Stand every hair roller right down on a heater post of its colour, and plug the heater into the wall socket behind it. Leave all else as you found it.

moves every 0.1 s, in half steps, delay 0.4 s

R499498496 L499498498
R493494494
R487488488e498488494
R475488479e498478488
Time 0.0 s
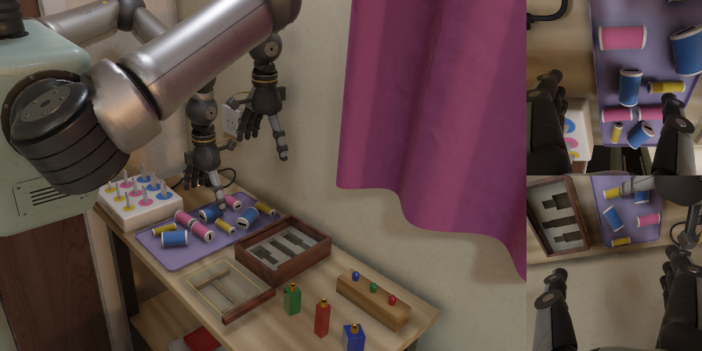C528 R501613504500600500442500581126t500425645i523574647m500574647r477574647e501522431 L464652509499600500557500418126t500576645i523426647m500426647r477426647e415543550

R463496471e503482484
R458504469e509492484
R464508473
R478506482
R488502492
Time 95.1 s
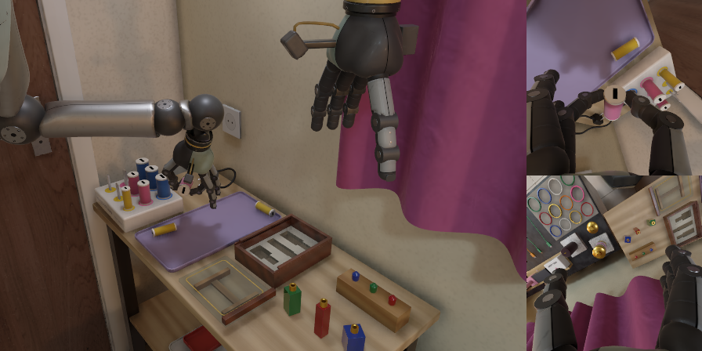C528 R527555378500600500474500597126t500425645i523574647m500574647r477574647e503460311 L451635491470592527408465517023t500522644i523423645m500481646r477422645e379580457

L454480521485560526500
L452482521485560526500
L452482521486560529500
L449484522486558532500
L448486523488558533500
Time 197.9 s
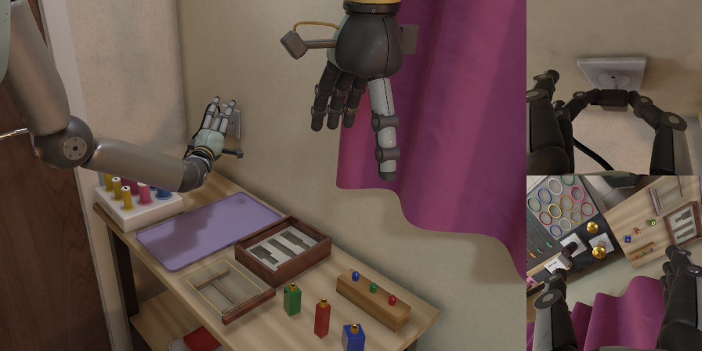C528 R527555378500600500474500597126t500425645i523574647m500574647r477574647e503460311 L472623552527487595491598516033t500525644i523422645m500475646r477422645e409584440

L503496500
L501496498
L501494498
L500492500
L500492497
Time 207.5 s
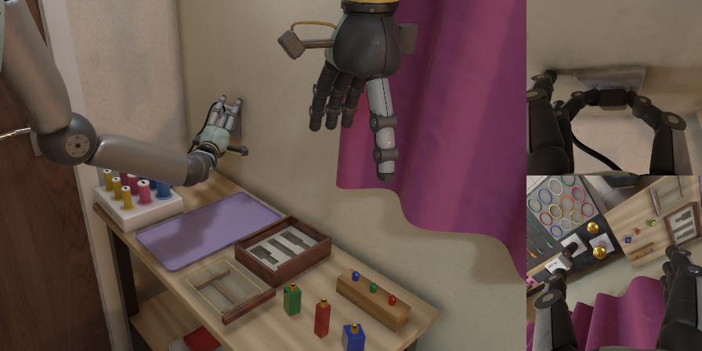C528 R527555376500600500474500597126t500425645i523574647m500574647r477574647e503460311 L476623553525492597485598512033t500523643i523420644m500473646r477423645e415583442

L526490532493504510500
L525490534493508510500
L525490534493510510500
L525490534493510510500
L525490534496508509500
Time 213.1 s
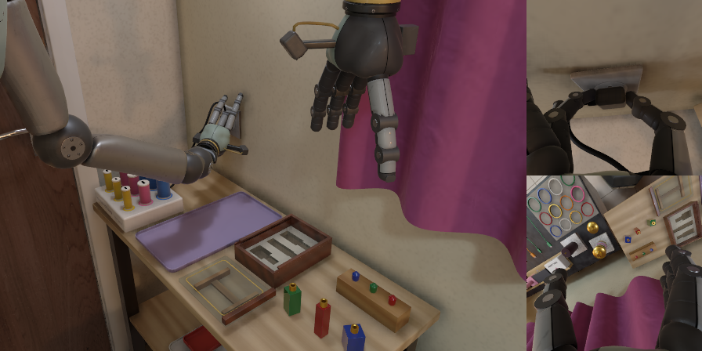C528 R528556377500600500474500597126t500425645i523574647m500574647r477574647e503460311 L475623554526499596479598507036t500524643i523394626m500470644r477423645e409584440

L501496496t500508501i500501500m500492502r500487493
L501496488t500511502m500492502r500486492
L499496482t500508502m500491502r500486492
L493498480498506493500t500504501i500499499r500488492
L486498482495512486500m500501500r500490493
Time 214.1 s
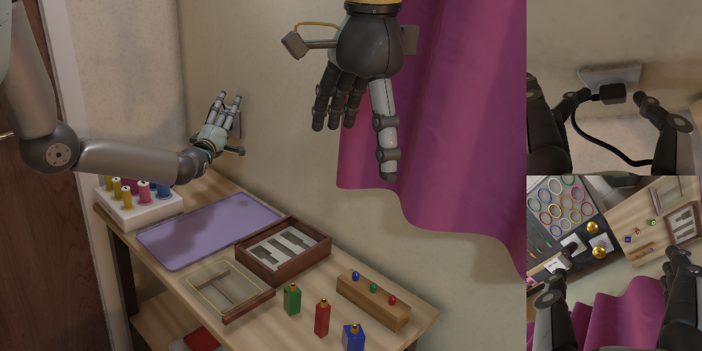C528 R528555377500600500474500597126t500425645i523574647m500574647r477574647e503460311 L473622549534500594487599504055t500535645i523400632m500463647r477401632e399585435

hold
hold
Lt500497500i500497497m500503500
L497498500t500496500m500505500
L496498502t500496500
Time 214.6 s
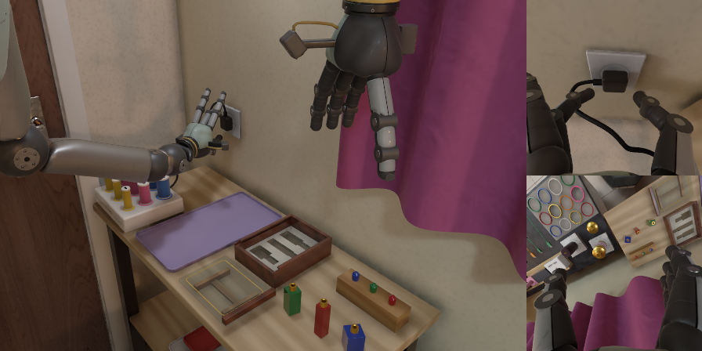C528 R527555378500600500474500597126t500425645i523574647m500574647r477574647e503460311 L469622548542501591499600500051t500535645i523400632m500466646r477398630e391585435

L496498502t500496500m500504500
L496498502t500496500m500504500
Lt500496500m500504500
L497498500t500496500m500504500
L499498502t500496500m500504500
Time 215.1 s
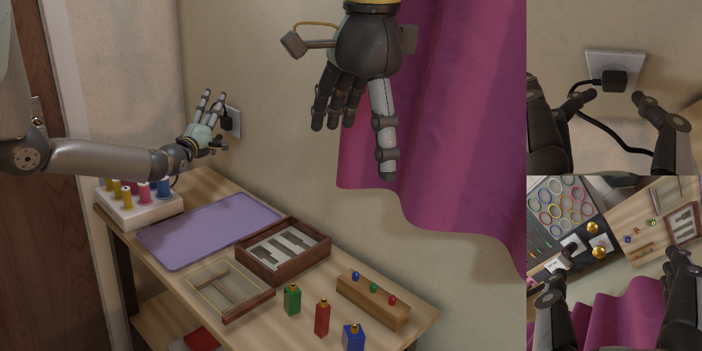C528 R527555378500600500474500597126t500425645i523574647m500574647r477574647e503460311 L469622549542501591498600500044t500532645i523401632m500470646r477398630e391585435

Lt500496500m500504500
L500498500t500496500m500504500
Lt500496500m500504500
L500498500t500496500m500504500
L500498500t500496500m500504500
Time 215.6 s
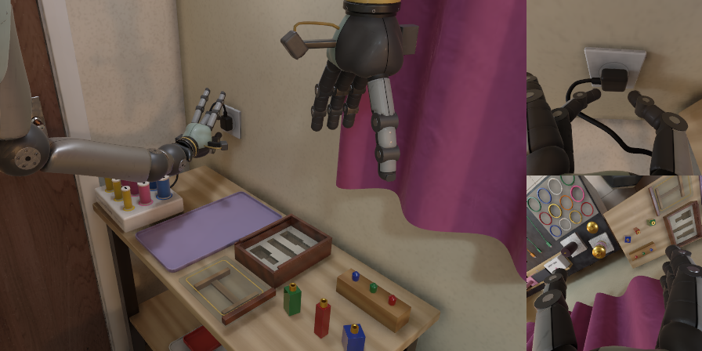C528 R527555378500600500474500597126t500425645i523574647m500574647r477574647e503460311 L469622550542501591498600500034t500527645i523401632m500475646r477398630e391585436

L500498500t500496500m500504500
L500498500t500496500m500504500
L500498500t500496500m500504500
L500498500t500496500m500504500
Lt500496500m500504500
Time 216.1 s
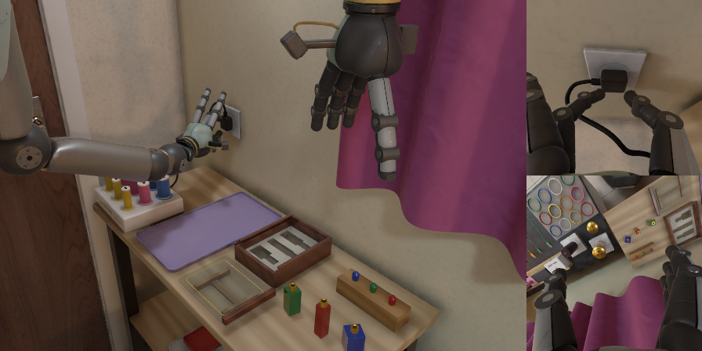C528 R527555378500600500474500597126t500425645i523574647m500574647r477574647e503460311 L469622550542501591498600500022t500521645i523401632m500481646r477398630e391585436

Lt500496500m500504500
Lt500496500m500504500
Lt500498500m500501500
Lt500490496i500498498m500516493r500502502
Lt500500501i500496497m500501500r500500499
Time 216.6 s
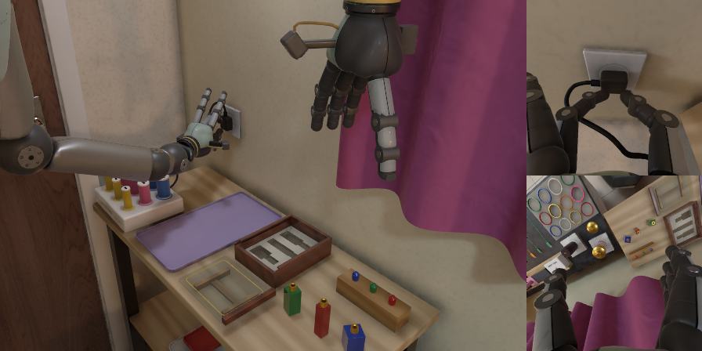C528 R527555378500600500474500597126t500425645i523574647m500574647r477574647e503460311 L469622550542501591498600500010t500516644i523401632m500487646r477398630e392585436

L503498502t500497499m500505498
L508496506t500495499i500502502m500505498r500505504
L510496507t500500501i500498498m500496502r500497498
L513494510t500496499i500500499m500506498r500497497
L518492513t500502502i500497497m500495502r500492493
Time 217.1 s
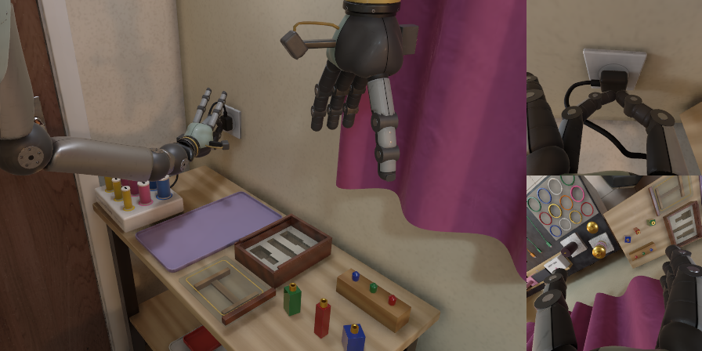C528 R527555378500600500474500597126t500425645i523574647m500574647r477574647e503460311 L470622550542501591498600500000t500511644i523399631m500494645r477400631e392585437

L520492517t500503502r500496496
L523490520t500504503
L526490522t500505503m500495502r500498498
L526490525t500504502m500498501r500499499
L528488526t500498500i500503503m500507498r500503502
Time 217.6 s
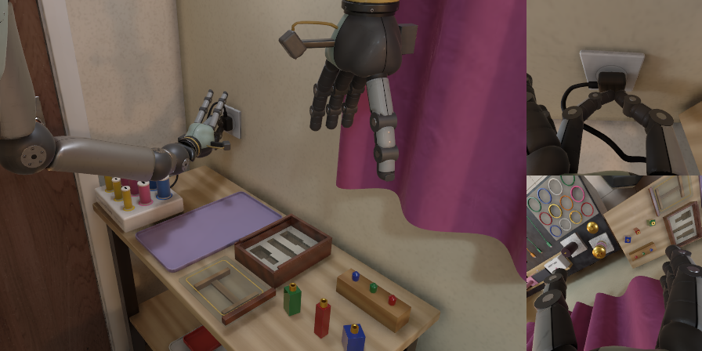C528 R527555377500600500474500597126t500425645i523574647m500574647r477574647e503460311 L470623551541502591497600499000t500509643i523398629m500494645r477399631e394585438

L528488526t500493497i500506505m500516493r500506505
L530488527t500486493i500506505m500525486r500506505
Lt500482491i500506505m500530481r500506505
L532486527t500481491i500506505m500531480r500506505
Lt500478488i500507505m500536475r500507505
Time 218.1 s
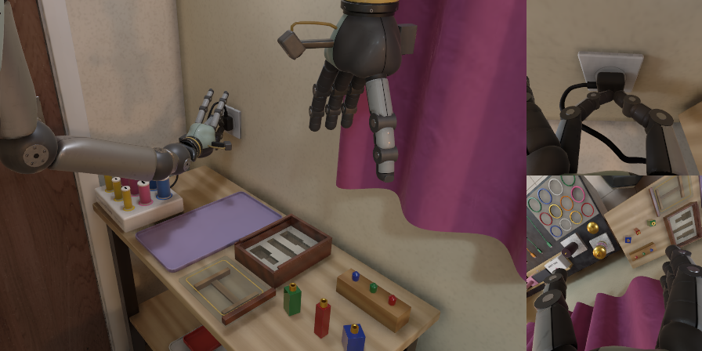C528 R527555377500600500474500597126t500425645i523574647m500574647r477574647e503460311 L471623551541503591497600499000t500507642i523399631m500494644r477401631e395585438

Lt500477487i500507505m500538472r500507504
Lt500476486i500507504m500538471r500507504
Li500507504m500538472r500507504
Li500506503r500507504
Li500506503m500538471r500507504
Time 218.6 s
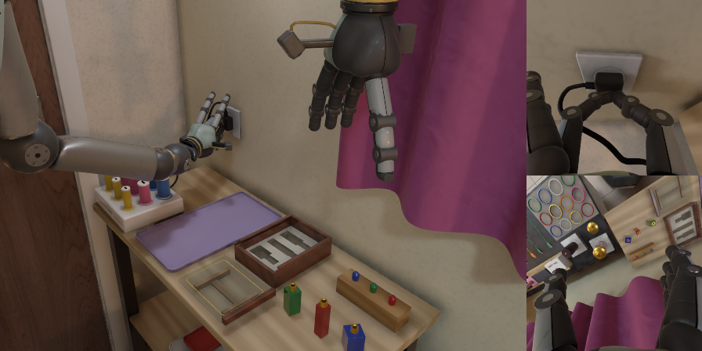C528 R527555377500600500474500597126t500425645i523574647m500574647r477574647e503460311 L471624552540503591497600498000t500506640i523408638m500495643r477409638e395585439

L505502506500500500500t500478487m500537473
L513494510501502498500t500491496i500497498m500521487r500496498
L519486514502502497500t500517503i500487492m500489501r500486492
L517484510t500535505i500483489m500467504r500482488
L512486507t500538505m500465504r500484488
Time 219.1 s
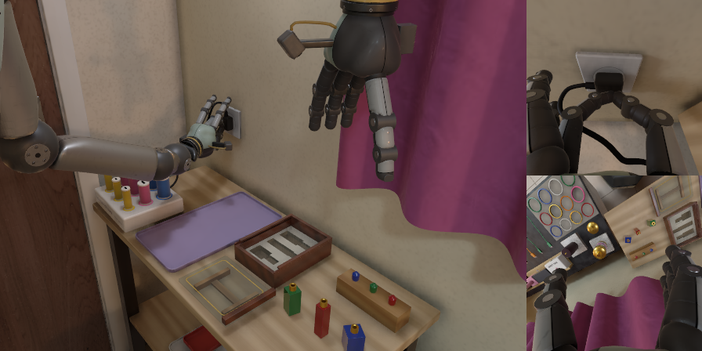C528 R527555377500600500474500597126t500425645i523574647m500574647r477574647e503460311 L471624551541503591497600498000t500506641i523418643m500495643r477420644e395585438

L508494503t500540504i500490492m500464504
L504494501i500494495m500466502r500494495
L501488498502502497500t500508500m500466502
L501488496t500498501m500468502
L497492480t500495501m500496501
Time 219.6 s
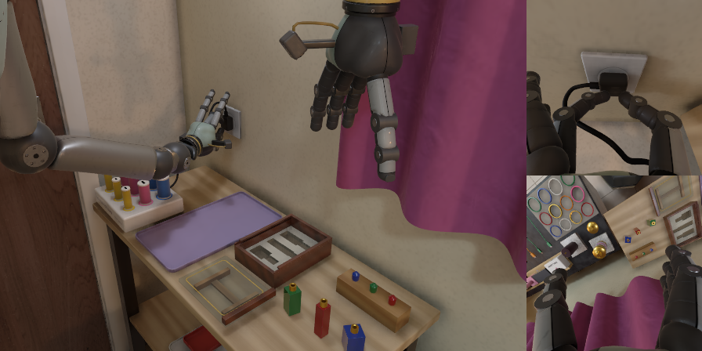C528 R527555377500600500474500597126t500425645i523574647m500574647r477574647e503460311 L471623551541502591497600499039t500536645i523401632m500479643r477400631e394585438

L502490461500504500500m500510501
L508482446500512500500t500498500m500513501
L515474436500518500500m500509500
L524468425500524500500
L526462422500524500500
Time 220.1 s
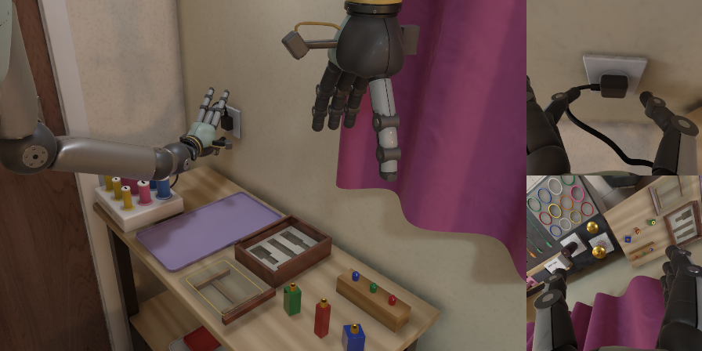C528 R528555378500600500474500597126t500425645i523574647m500574647r477574647e503460311 L472621547543501590499600500074t500543645i523398629m500451646r477397629e391586435

L528460423500522500500
L528462429501518498500
L525468444503510500500
L517476460500506500500
L507488480
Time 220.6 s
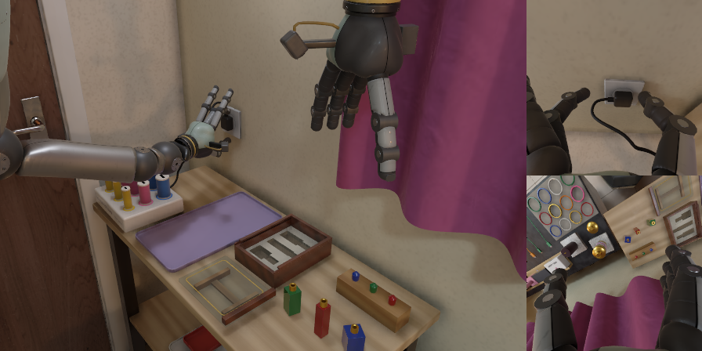C528 R527555377500600500474500597126t500425645i523574647m500574647r477574647e503460311 L478613528559502580498600499065t500542645i523398629m500460646r477397629e378584427

hold
L498498499
hold
hold
hold
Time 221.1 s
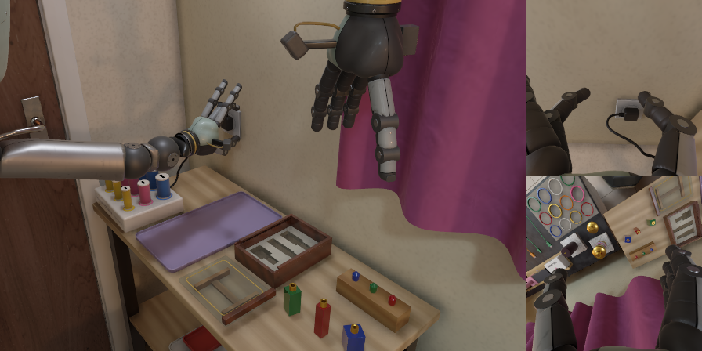C528 R527556377500600500474500597126t500425645i523574647m500574647r477574647e503460311 L482608519564502577498600499065t500542645i523398629m500460646r477397629e375583424

hold
hold
hold
hold
hold
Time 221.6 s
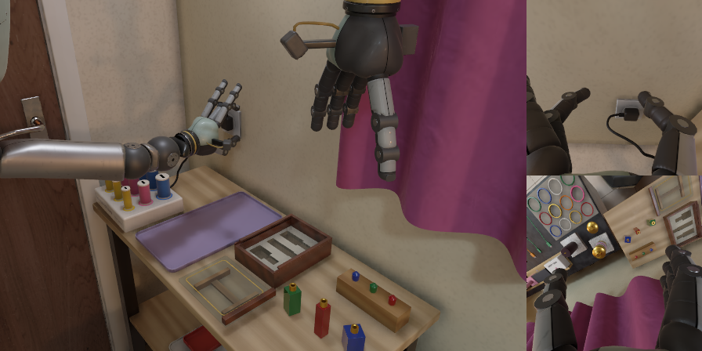C528 R527555377500600500474500597126t500425645i523574647m500574647r477574647e503460311 L482608519564501577498600500065t500542645i523398629m500460646r477397629e375583424

hold
hold
hold
hold
hold
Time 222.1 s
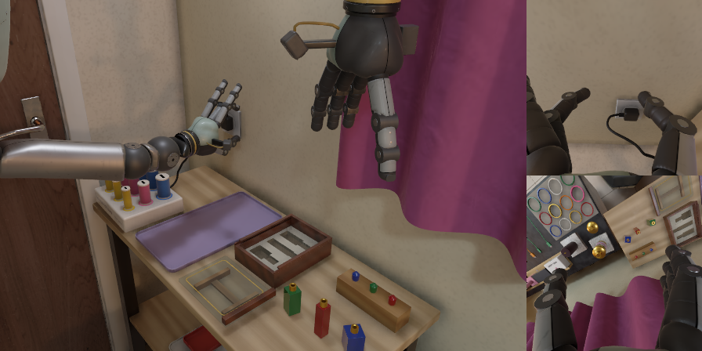C528 R527555377500600500474500597126t500425645i523574647m500574647r477574647e503460311 L482608519564501577498600500065t500542645i523398629m500460646r477397629e375583424

done
